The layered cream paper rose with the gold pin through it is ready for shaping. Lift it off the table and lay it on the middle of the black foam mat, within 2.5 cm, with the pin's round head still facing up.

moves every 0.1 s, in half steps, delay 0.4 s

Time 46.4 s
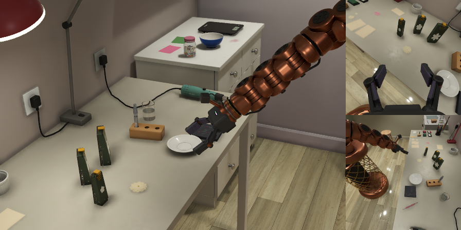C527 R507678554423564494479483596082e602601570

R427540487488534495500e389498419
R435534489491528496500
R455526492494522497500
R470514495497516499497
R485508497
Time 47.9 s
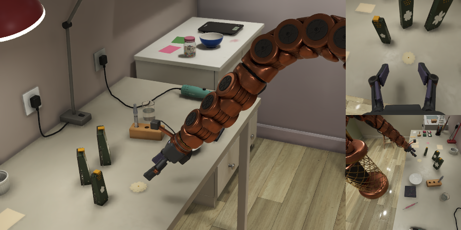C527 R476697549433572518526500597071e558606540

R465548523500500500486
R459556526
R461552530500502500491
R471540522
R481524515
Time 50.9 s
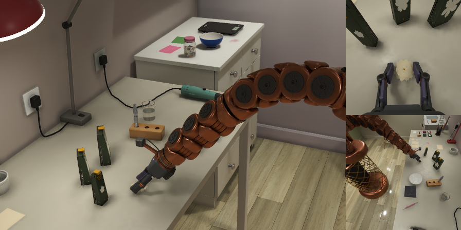C527 R464716557433572518526500596048e546628529

R500500500500500500493
hold
hold
hold
hold
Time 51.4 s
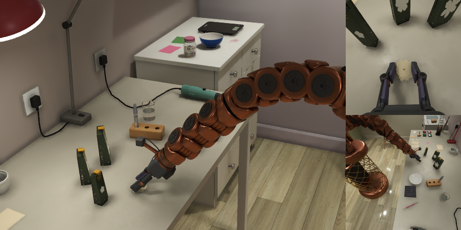C527 R464716557433572518526500596038e546628530

R500494500
R500484500498498501500
R500472500
R502464504
R510460510
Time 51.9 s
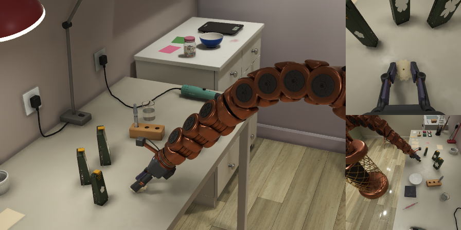C527 R464715557433572519526500596036e546628530

R514458518
R513468516
R509482513
R504490507
hold
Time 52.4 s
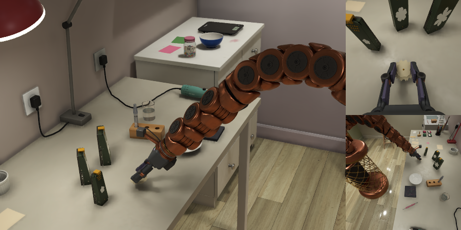C527 R464708558433572518526500597035e547620536

hold
hold
hold
hold
R500500500
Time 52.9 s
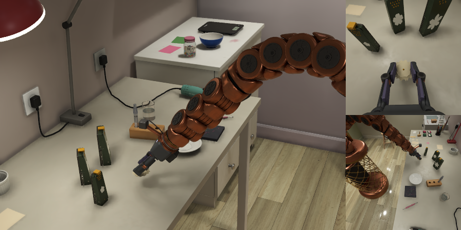C527 R466703561433572518526500597035e549614540

hold
hold
hold
hold
hold
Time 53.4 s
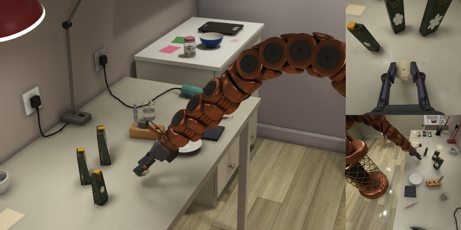C527 R466703561433572518526500597035e549614540

hold
hold
hold
hold
hold
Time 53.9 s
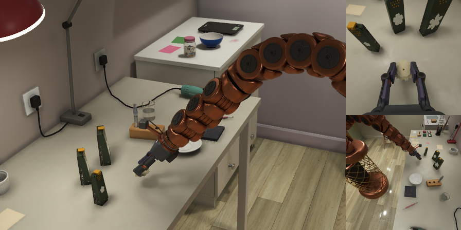C527 R466703561433572517526500597035e549614540

R506500508500502500500
R515500519
R528500540500506500500
R542500557500508500500
R553498574499510498500
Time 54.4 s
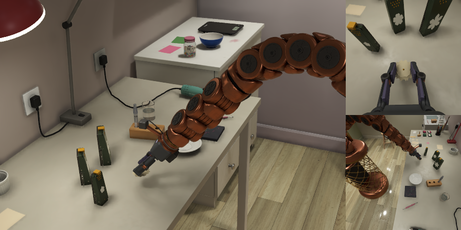C527 R466703561433572518526500597035e549614540

R560498584499512498500
R563500589500514500500
R562500592500512500500
R562500592500512500500
R564498591500514500500
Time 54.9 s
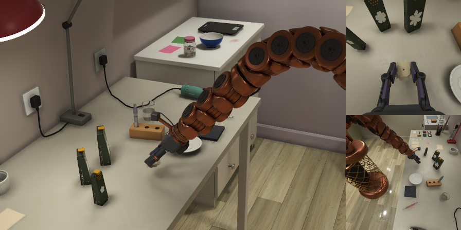C527 R476703575434572522532501595035e556613549

R563496589499514498500
R563498589499512498500
R563498589502512499500
R563498589502512499500
R563498589499514498500
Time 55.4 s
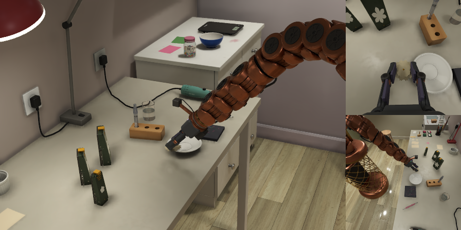C527 R491703596437572528542501591035e570614564

R562500587499514498500
R561502585500514500500
R558506580500512500500
R548520565500510500500
R535534545
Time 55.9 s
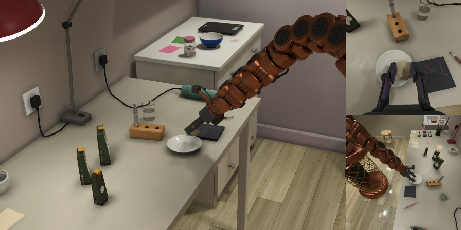C527 R510702622442573536553500585035e581612577

R518540522
R507532510
R499528498
R498520496
R500510500
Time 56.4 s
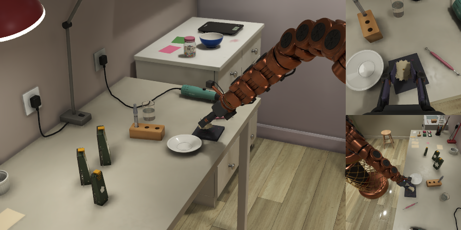C527 R521706638445573540559501580035e587617584

hold
hold
hold
hold
R500500500500500500524
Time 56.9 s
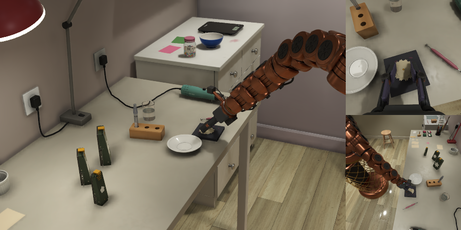C527 R522712640445573540560501580035e585624581

hold
hold
hold
hold
R500500500
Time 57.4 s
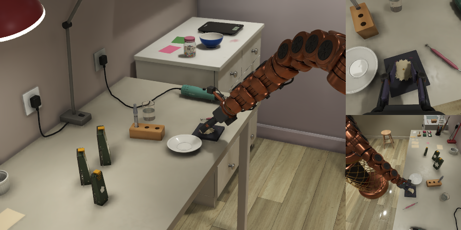C527 R522712640445573541560501580037e585624581

R500496500
R500486500
R502474499
R504462495
R515454490
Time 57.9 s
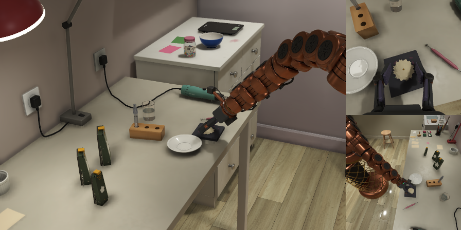C527 R522712640445573541560501580059e584624581

R528444481
R537440476
R536444474
R530456475
R522470486
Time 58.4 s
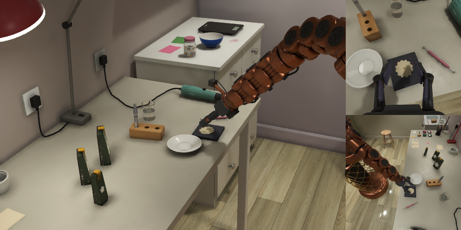C527 R524703638445573541560500580059e589616584

R512484493
hold
R501500497
hold
hold
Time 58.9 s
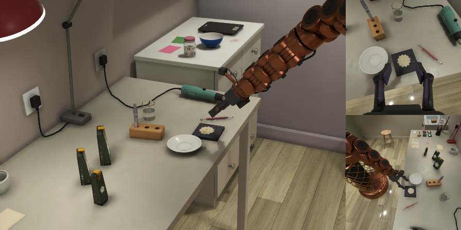C527 R532691632445573541560500580059e602602586

hold
R500500500
hold
hold
hold
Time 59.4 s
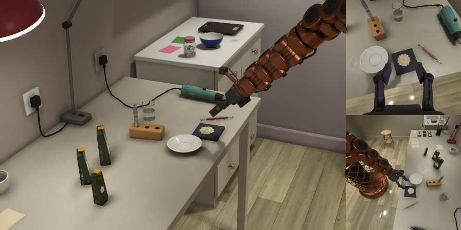C527 R532691632445573541560500580059e603601586

hold
hold
hold
hold
hold
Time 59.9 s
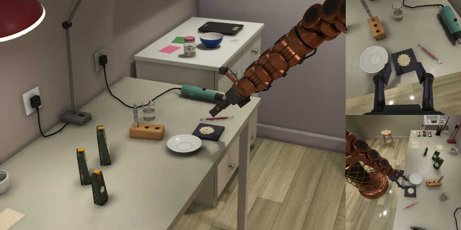C527 R532691632445573541560501580059e603601586

hold
hold
hold
hold
hold
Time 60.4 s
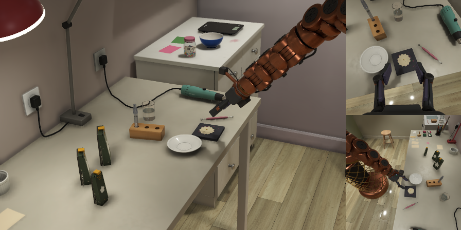C527 R532691632445573541560501580059e603601586

done
